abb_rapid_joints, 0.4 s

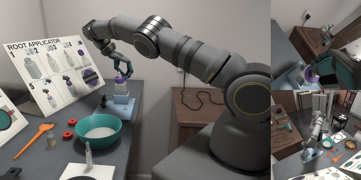R joints -16 63 -39 39 3 105 120, 555 -63 121, 0 0 -100, -64 -77 0, 0, tips 24 46 94, 18 48 102, 5 52 102. Torso joints 530. Base. Camera -40 439 357, 67 -65 -36, -70 -72 0
MoveAbsJ [-16.4,63.2,-39.3,39.0,2.7,104.8,119.6], vmax, fine, tool0;
g_MoveTo 0.0;
Set_thumb [24.2,46.2,94.5];
Set_index [18.1,48.4,102.4];
Set_middle [5.0,51.8,102.2];
Set_torso [530.3];
Set_base [0.0,0.0,0.0];

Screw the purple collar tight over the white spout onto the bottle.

MoveAbsJ [-15.6,64.3,-38.9,36.5,3.7,106.6,120.9], vmax, fine, tool0;
Set_thumb [17.6,57.6,89.4];
Set_index [16.8,33.0,97.6];
Set_middle [4.1,34.5,96.3];
Set_base [-0.1,0.1,0.0];
